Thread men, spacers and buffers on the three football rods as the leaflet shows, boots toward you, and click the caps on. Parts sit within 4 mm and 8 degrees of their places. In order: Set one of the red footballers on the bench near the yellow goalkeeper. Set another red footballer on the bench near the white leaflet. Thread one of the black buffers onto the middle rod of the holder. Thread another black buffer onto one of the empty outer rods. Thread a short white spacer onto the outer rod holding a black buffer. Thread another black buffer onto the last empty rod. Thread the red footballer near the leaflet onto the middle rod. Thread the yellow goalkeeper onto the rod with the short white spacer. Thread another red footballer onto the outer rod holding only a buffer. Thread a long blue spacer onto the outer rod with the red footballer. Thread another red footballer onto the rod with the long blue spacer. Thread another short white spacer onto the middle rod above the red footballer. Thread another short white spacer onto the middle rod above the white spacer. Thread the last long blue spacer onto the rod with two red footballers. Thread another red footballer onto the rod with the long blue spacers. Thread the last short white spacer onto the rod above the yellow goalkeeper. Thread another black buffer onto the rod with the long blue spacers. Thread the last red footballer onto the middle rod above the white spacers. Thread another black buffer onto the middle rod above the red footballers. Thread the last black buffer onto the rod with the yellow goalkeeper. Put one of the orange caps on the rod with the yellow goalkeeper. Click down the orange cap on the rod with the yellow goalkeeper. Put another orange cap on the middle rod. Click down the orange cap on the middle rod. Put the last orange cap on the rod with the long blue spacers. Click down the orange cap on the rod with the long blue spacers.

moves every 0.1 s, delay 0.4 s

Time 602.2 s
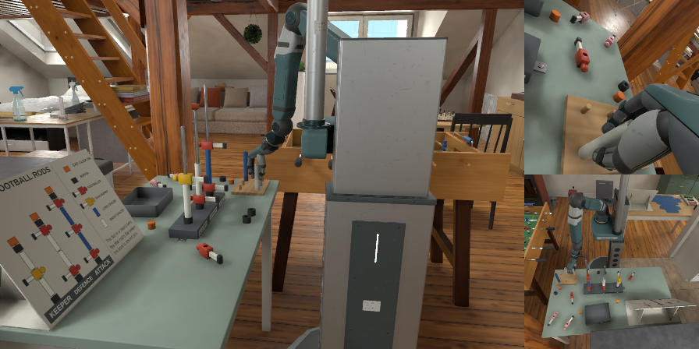C516 R499603612500600500430500571016t515531625i521564625m504560626e533464582

Rt501513496i500496498m501496497
Rt502520494i500492497m501493497
Rt501518494i500491497
R500498500t500513496i500493498
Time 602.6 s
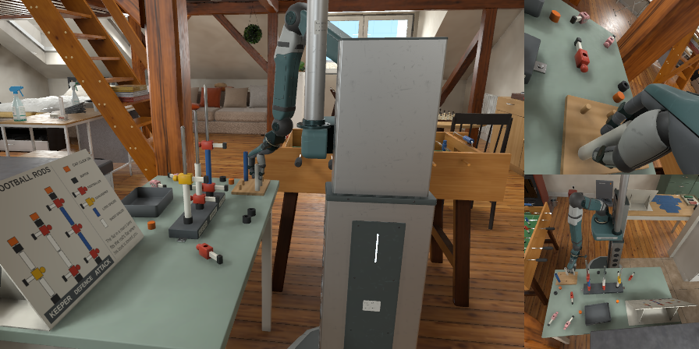C516 R499603612500600500430500571014t515531625i521561626m504558626e533464582

R500489500
R500479499
R500470498
R499465496500499500500
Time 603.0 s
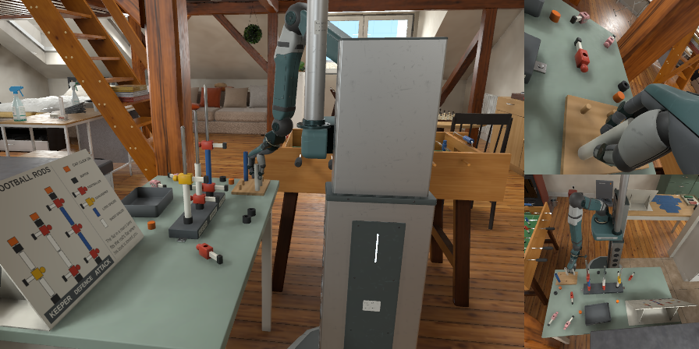C516 R499603612500600500430500571011t516534624i522562625m504558626e533464582

R494460490500497500500
R490457483500495500500
R487455477500494500500
R486455474499493500500t501515495i499491497
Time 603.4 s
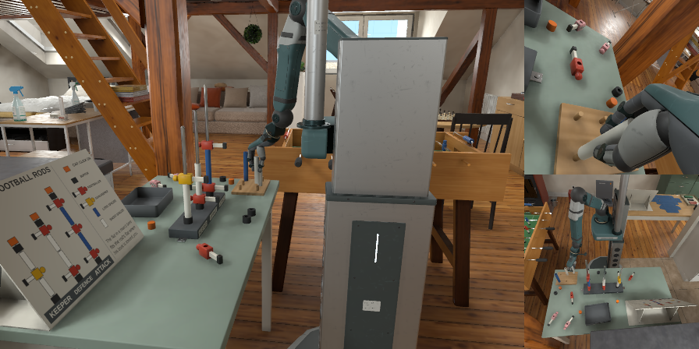C516 R498591612500600500429500571011t516534624i522562625m504558626e538454577

R484456472499492499500t501517495i499490497m500492497
R482456471500492500500t501518493i499489496
R482457470500492500500
R482458469500491500500m501492496
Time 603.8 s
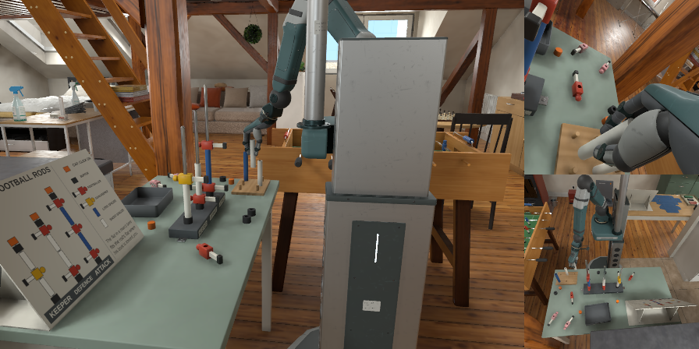C516 R493571602500600500423500564011t516534624i522561625m504558626e547441563

R481459469500491500500t501518494
R480459468499491500500
R479459468499491500500
R478459468499491500500
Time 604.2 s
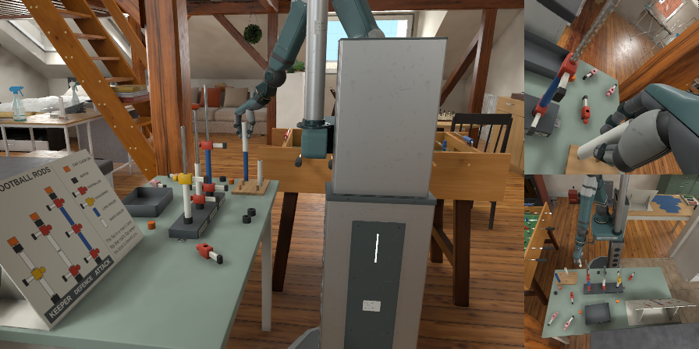C516 R486555592500600501416500555010t516534624i522561625m504558626e557432550

R477460468499491500500
R476461468500491500500
R475461469500491500500
R473462470500492500500
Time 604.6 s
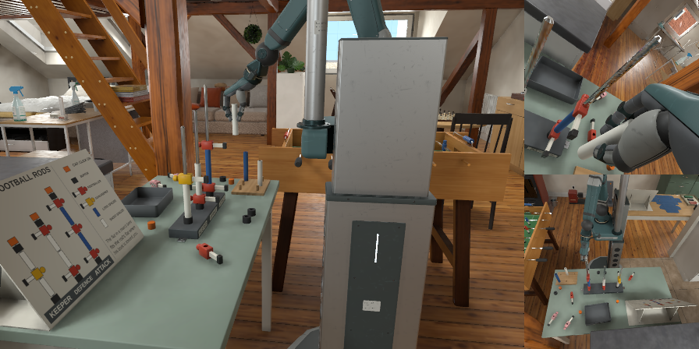C516 R478538579500600500410500543011t516534624i522561625m504558626e566428541

R471463470499492500500t501516495i499492497m500493497
R469466471499492500500t501518494i499491497
R470471473500493500500t501516495i499492497
R473479477500494501500t501513496i499493498m500494498
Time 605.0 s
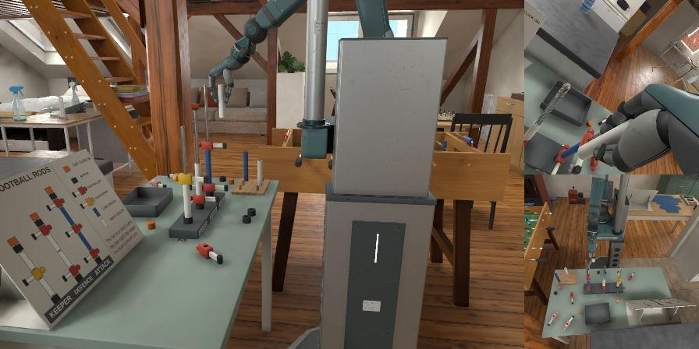C516 R467521568500600501405500532011t516534624i522561625m504558626e570427537

R479492482500496501500
R485505487500497500500
R492513492m501494497
R497515496
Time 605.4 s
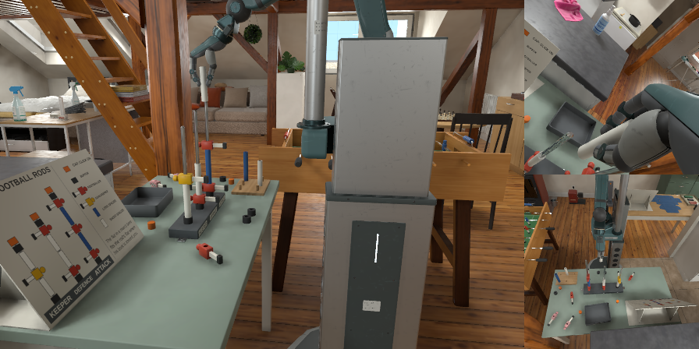C516 R454509557500600500402500521011t516534624i521561625m504558626e565428536

R500510498500500501500
hold
hold
hold
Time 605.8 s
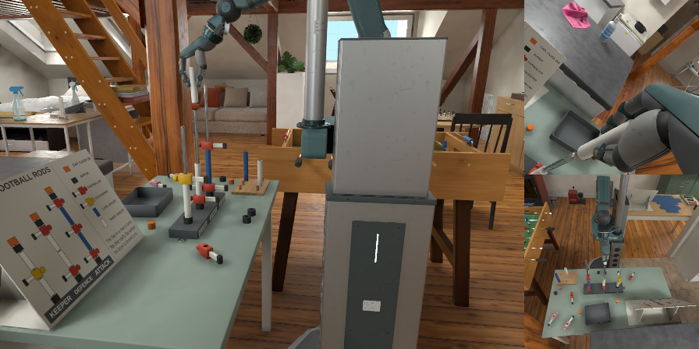C516 R451513554501600500402501519011t516534624i521561625m504558626e561429536

R500501501
R500503501
R500505500
R501505500t499513496
R501505500
R500505501
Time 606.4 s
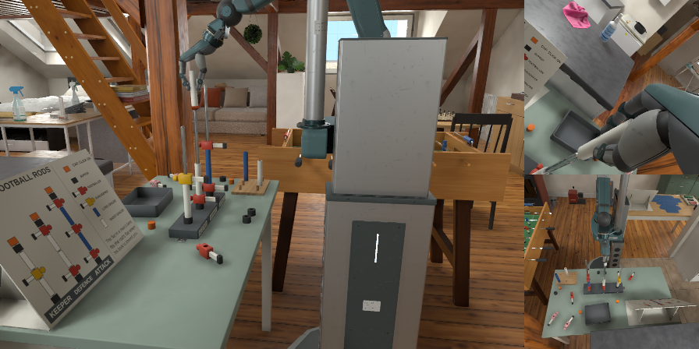C516 R451514554500600500402500519011t516534624i521561625m504558626e560429537

R500505500
R500505500
R500505500
R500505500
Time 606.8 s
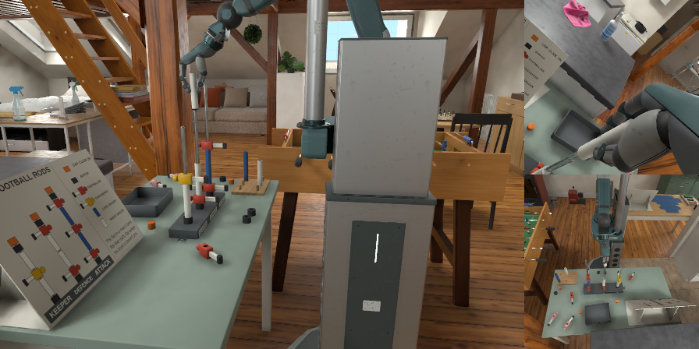C516 R451517554500600500402500519011t515534624i521561625m504558626e560429537

R500505500
R501505500
R501503500
hold
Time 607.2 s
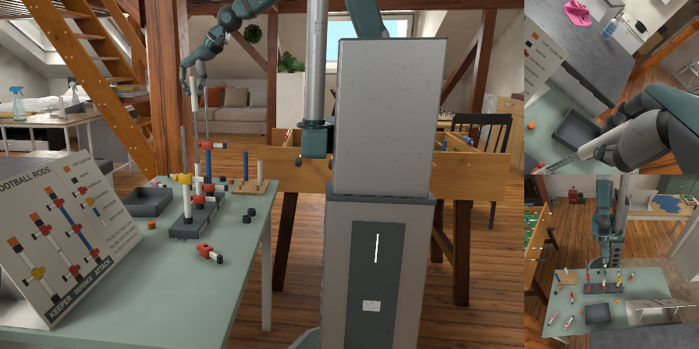C516 R451519554500600500402500519011t515534624i521561625m504558626e559430537

R500500500
hold
hold
R500508500499501500500
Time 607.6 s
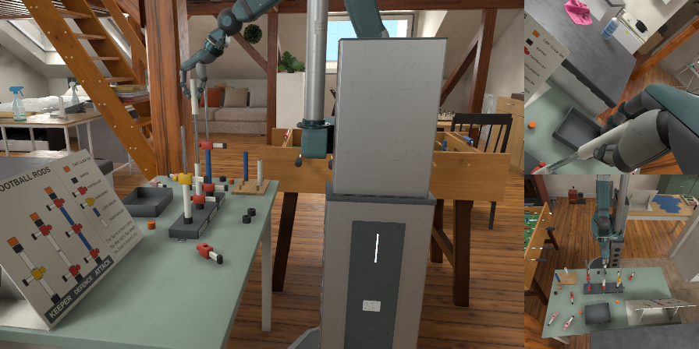C516 R451520554500600500402500519011t515534624i521561625m504558626e558430537

R500516500499502500500
R500517500496505501500
R501514501494509501500
R501515501491513502500
R501517502490515504500
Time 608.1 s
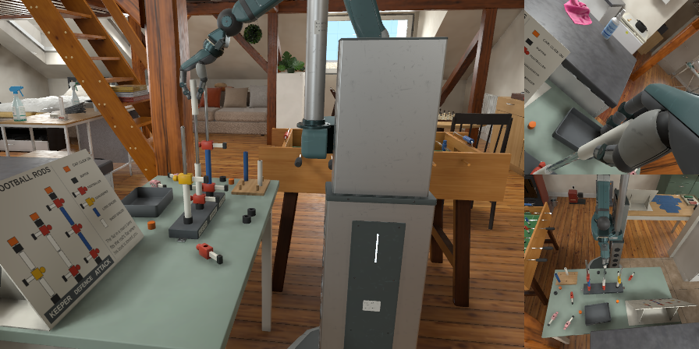C516 R451523554500600500402500520011t515533624i521561625m504558626e557430537

R501519502489516504500
R502519502489516505500
R502520501489515506500
R502520501489515506500
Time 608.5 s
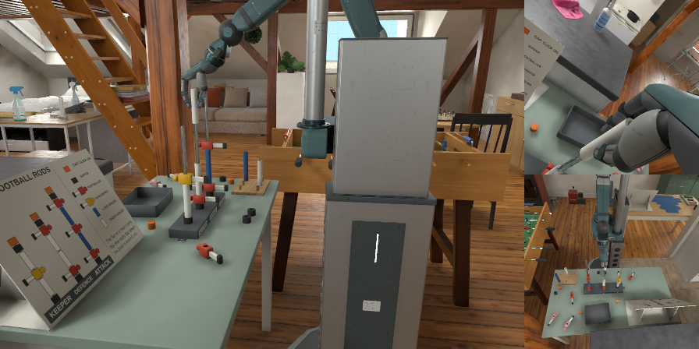C516 R451529554497599490406500534011t515533624i521561625m504558626e554431538

R502520501490514506500
R502520501491512507500
R502520500493509506500t501515495
R501521500495506503500
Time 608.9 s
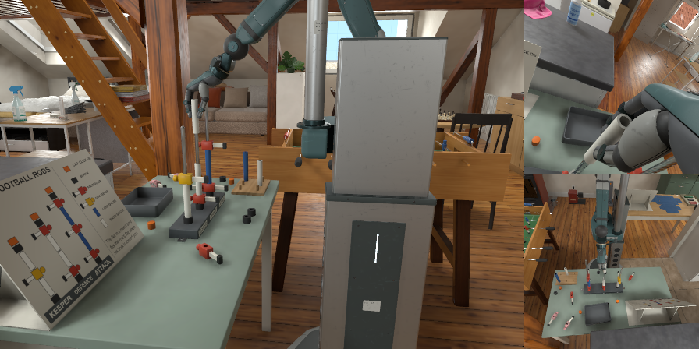C516 R451537554485596477416500554012t515533625i521561625m504558626e551432539

R500528499i500492497
R500534499t501516495
R500531499m500492497
R500522499500500501500t501517494i499492497
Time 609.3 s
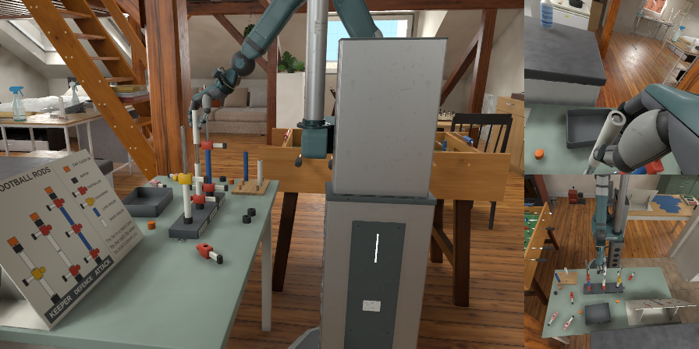C516 R451545554473591469425500567012t515533625i521561625m504559626e547435541

R500511499
Rt501513496i499494498m501494498
Rt500504499i500498499m501498499
Rt500499500i500501500m500501500
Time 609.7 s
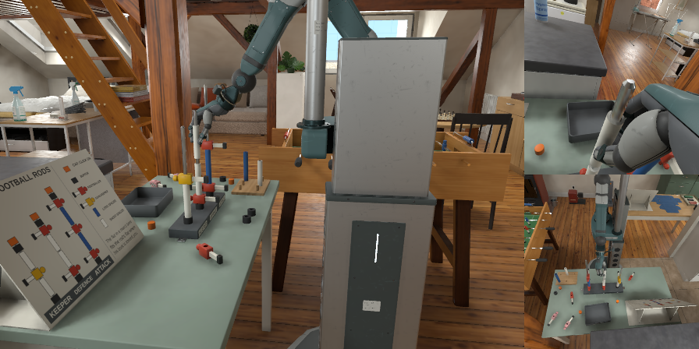C516 R451558554472591469426501567012t515533625i521561625m503558626e538440543

Rt500497500i500503500m500503500
Rt500495500i500505500m500506500
Rt500489499i500512500m500512499
Rt500491500i500509501m500511500
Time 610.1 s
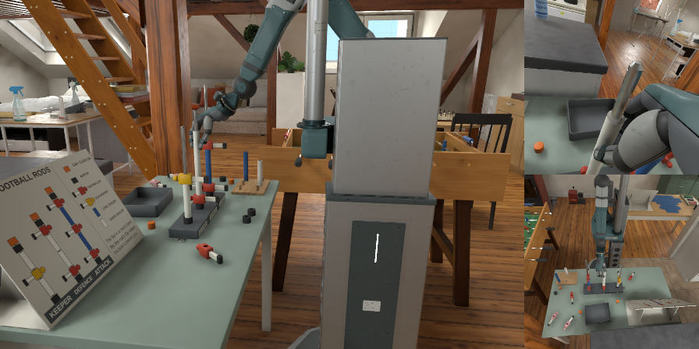C516 R451560554471591469426500567013t515532625i521562625m504559626e537440543

Rt500495500i500504501
Rm501502500
hold
hold
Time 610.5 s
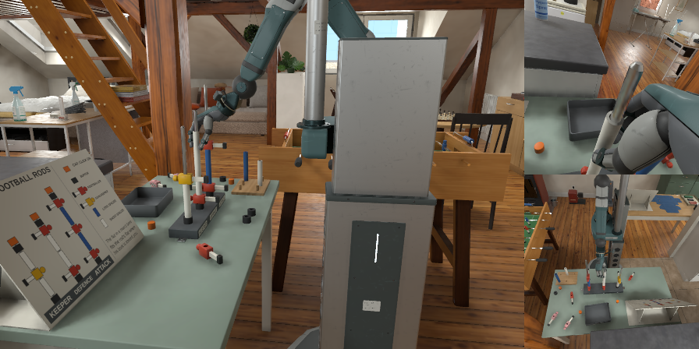C516 R451560554471590469426500568028t515525624i521570625m503567625e537440543

hold
R508497508500502500500
R517494517501503500500
R526490521504502501500
R533489521507499501500
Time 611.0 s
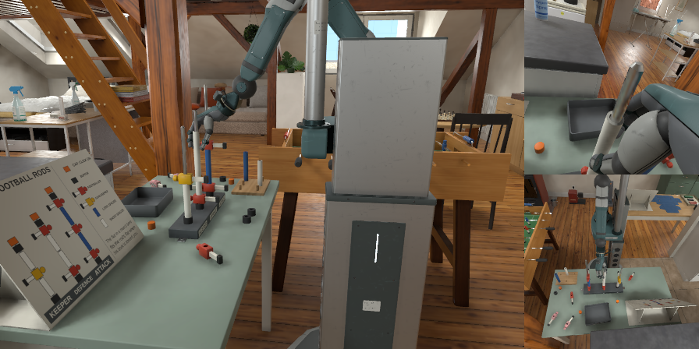C516 R451560554471590469426500568034t515522625i521571626m504571625e537440543

R536488523510498500500
R536488528510499499500
R530492538509501497500
R522498548508503496500
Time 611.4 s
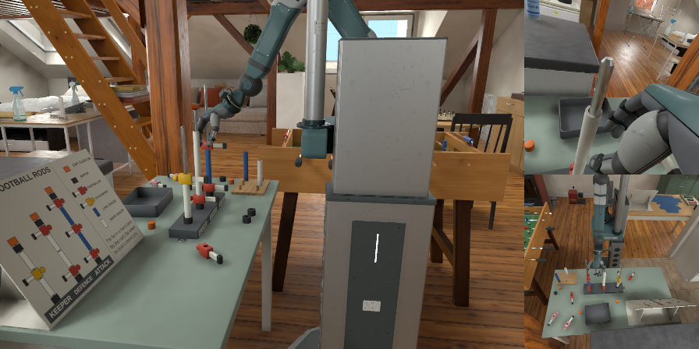C516 R459557561470591473428497569034t515522625i521571626m504571625e545436544

R516505554507504494500
R513510555506505493500
R512515555505505493500
R511518555504504493500
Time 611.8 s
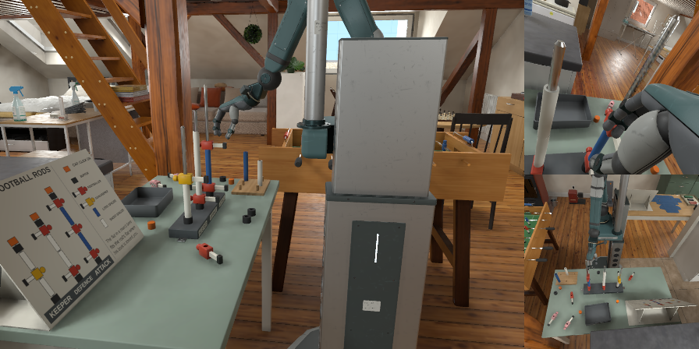C516 R473553574472595485428489568034t515522625i521571626m504571625e553433546

R510520556504503492500
R509521555503503492500
R508521555503503493500
R508521554502502493500
